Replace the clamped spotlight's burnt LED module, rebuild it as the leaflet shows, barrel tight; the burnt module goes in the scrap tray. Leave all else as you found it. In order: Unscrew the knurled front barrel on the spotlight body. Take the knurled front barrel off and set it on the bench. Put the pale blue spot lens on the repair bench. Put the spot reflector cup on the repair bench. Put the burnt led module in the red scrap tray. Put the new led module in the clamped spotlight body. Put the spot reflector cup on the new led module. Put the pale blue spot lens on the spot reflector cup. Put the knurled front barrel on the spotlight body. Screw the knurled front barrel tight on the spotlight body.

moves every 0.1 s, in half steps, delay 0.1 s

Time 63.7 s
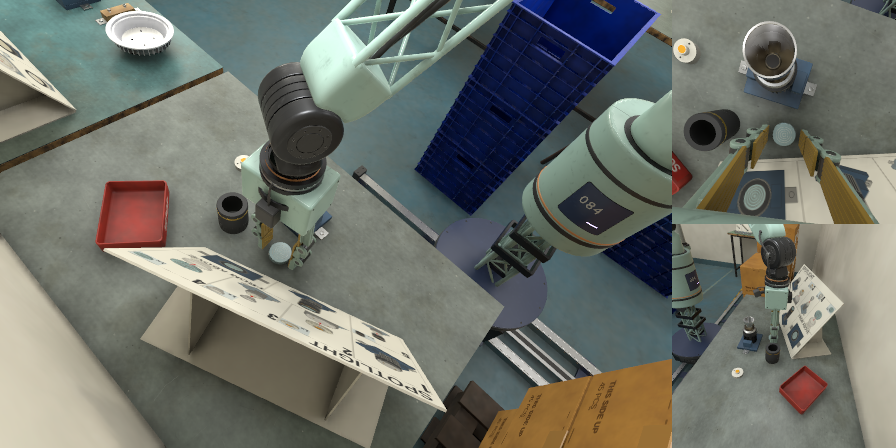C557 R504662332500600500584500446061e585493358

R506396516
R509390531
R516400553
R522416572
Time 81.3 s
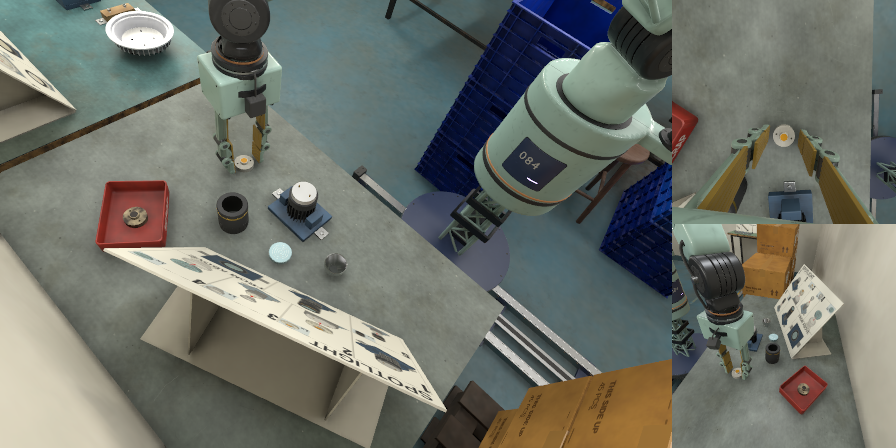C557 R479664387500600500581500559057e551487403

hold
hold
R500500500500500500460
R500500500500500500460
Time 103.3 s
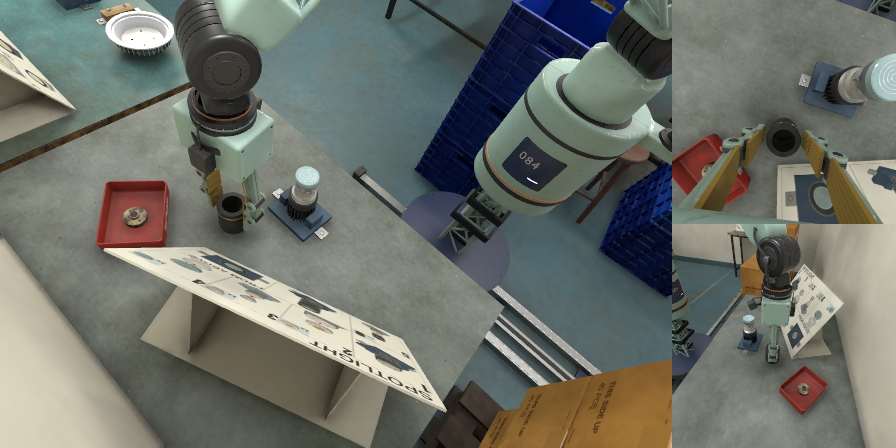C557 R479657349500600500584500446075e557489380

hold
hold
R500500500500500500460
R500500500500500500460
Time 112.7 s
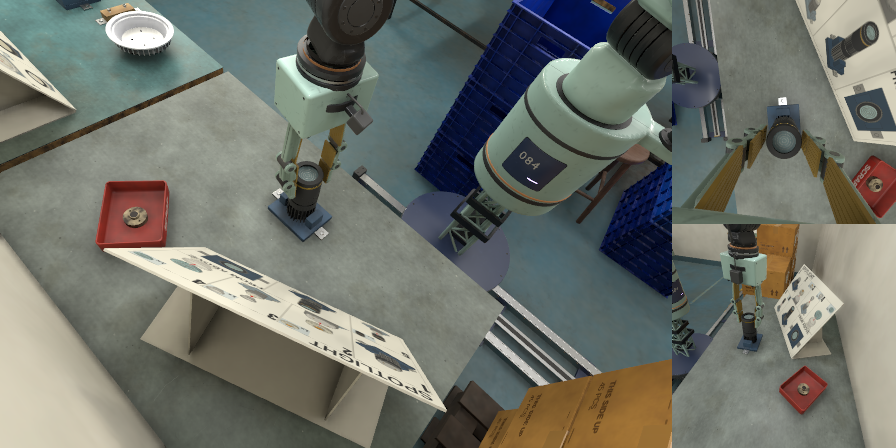C557 R513638358500600500423500436068e579461387

R500500500500414500500
R498500499500414500500
R500500500500414500500
R500500500500414500500
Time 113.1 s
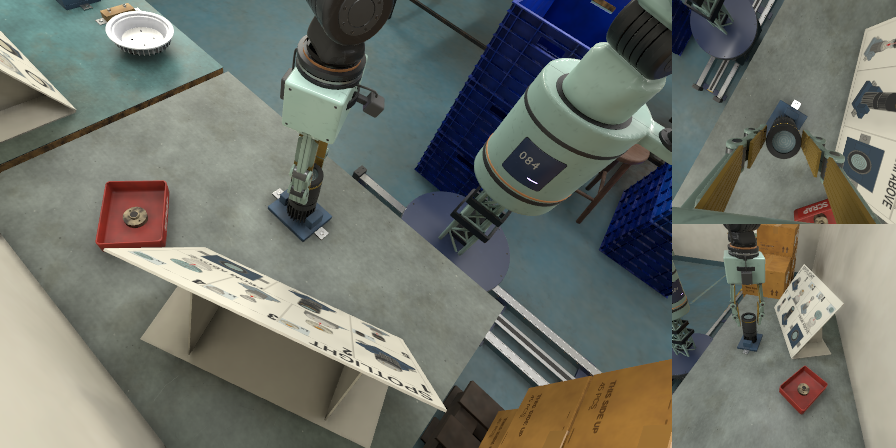C557 R513638358500600500475500403068e579461387

R500500500500414500500
R500500500500414500500
R500498500500414500500
R500500500500414500500
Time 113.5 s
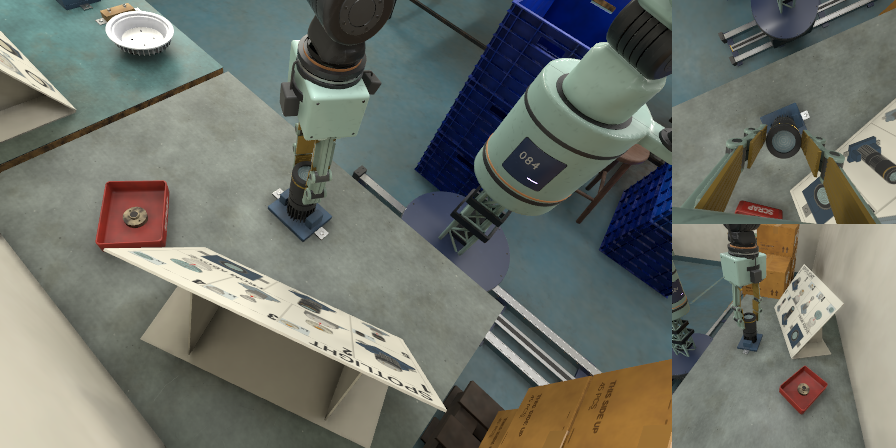C557 R513638358500600500536500407068e580460387

R500500500500414500500
R500500500500414500500
R500500500500414500500
R500500500500414500500
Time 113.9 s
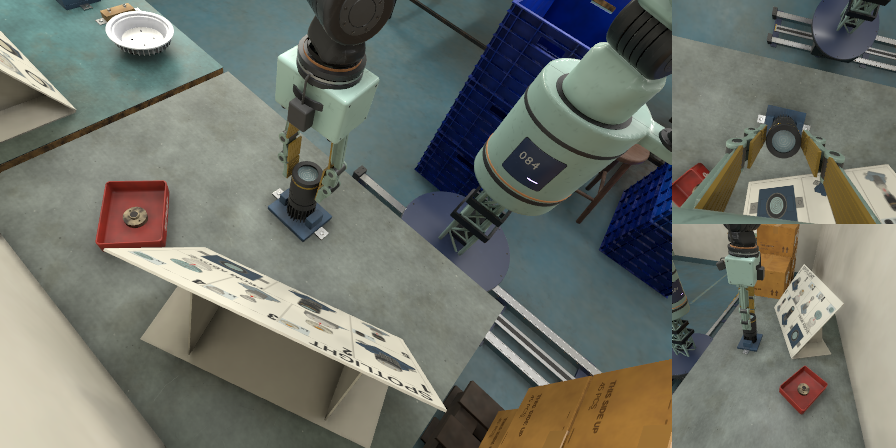C557 R513638358500600500584500445068e580460387

R500500500500414500500
R500500500500414500500
R500500500500414500500
R500500500500414500500
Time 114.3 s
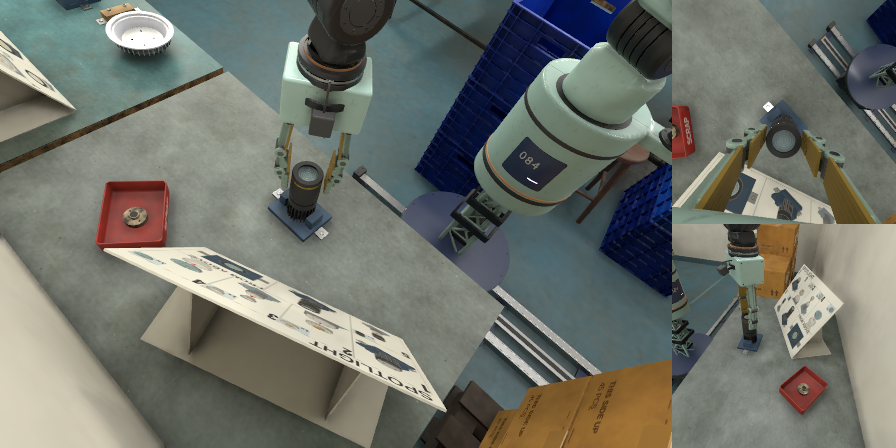C557 R513638358500600500600500504068e580460387

R500500500500414500500
R500498500500414500500
R500500500500414500500
R500500500500414500500
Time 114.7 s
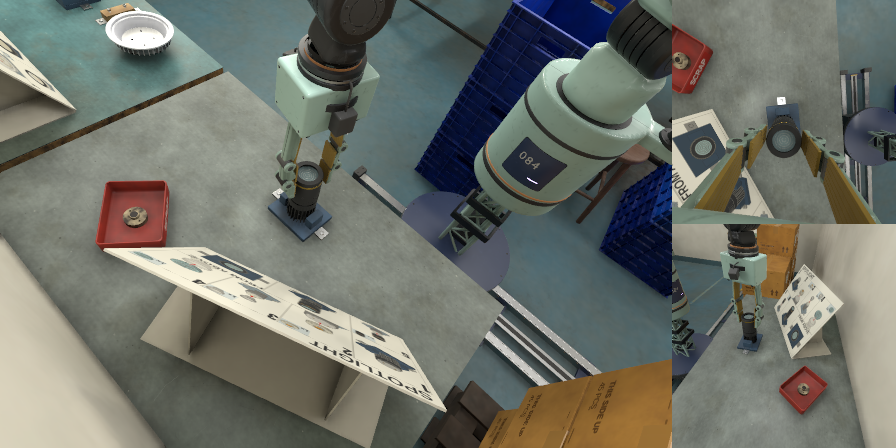C557 R513638358500600500579500561068e580460387

R500500500500432500500
R500500500500466500500
hold
hold
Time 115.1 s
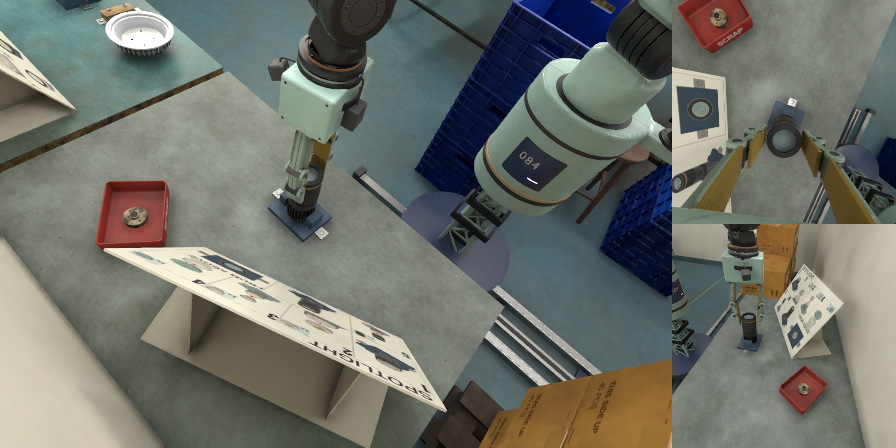C557 R513638358500600500549500587068e580460387

R500500500500500500460
R500500500500500500460
R500500500500500500460
hold
R500500500500500500460
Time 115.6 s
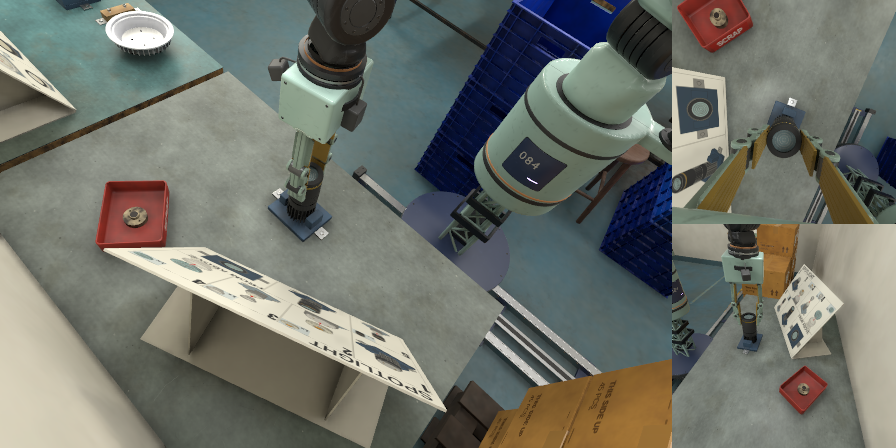C557 R513638358500600500550500587058e580460386

R500500500500500500490
R500500500500500500490
R500500500500500500490
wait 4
R500500500500534500500
R500500500499568502500
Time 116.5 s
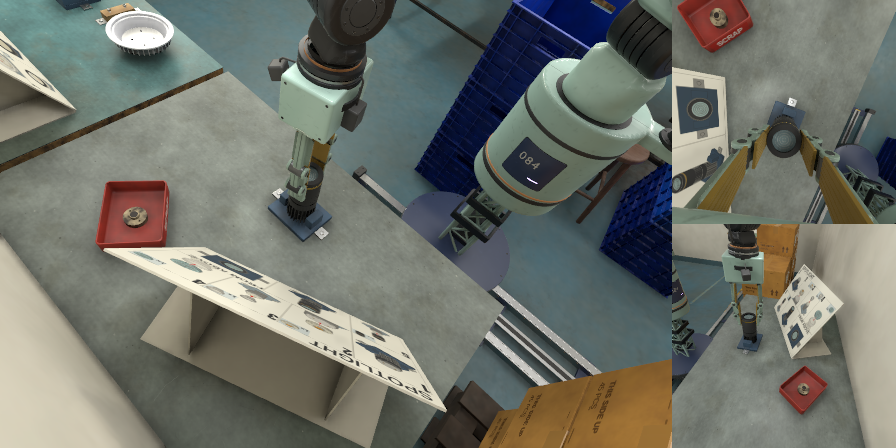C557 R513638358500600500551500586057e580460386

R500500500499584502500
R500500500500584500500
R500500500499584502500
R500500500499584502500
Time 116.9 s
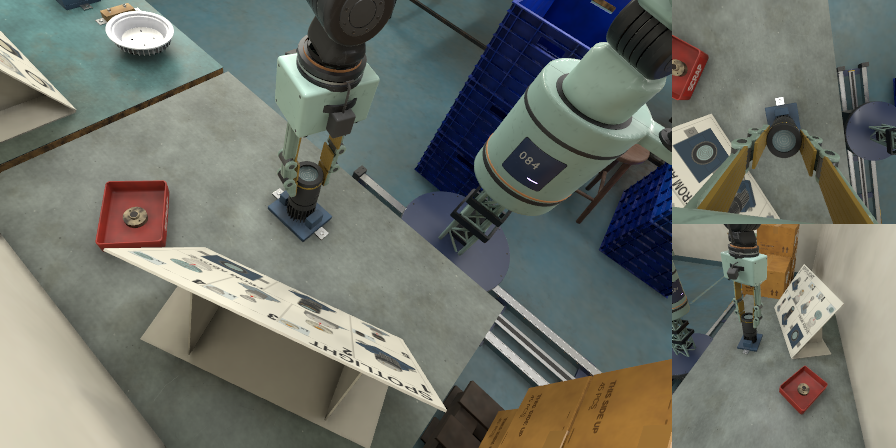C557 R513638358500600501590500543057e580461386

R500500500499582502500
R502500501499582502500
R502500501499584502500
R502500501500584500500
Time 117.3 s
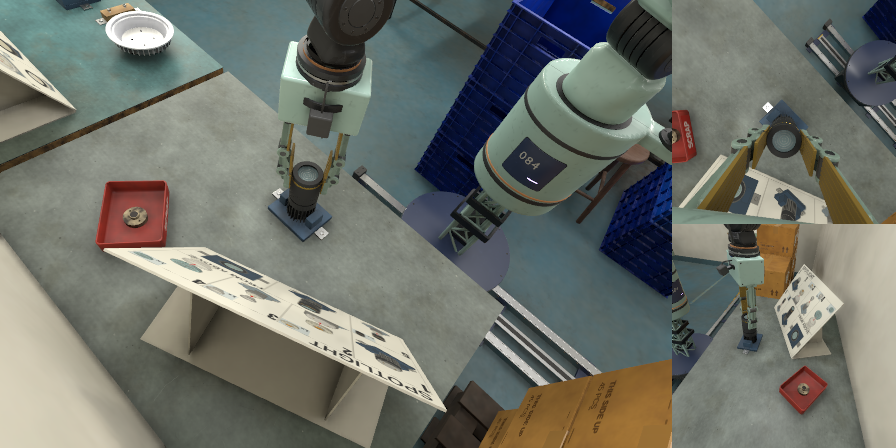C557 R513638358500600500600500492057e580461386

R502500501500584500500
R502500501500586500500
R502500501500580500500
R502500501500562500500
